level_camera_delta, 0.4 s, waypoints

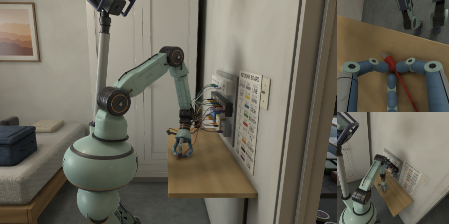R 70 537 1250, -16 79 -60, 19 62 76, 17, tips 0 -18 132, 15 6 133, -15 6 132. Base. Camera 1344, 0 23 97, 100 -1 0

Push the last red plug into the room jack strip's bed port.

R500506502500500500496t500499500i499502500m507499501 B500500500
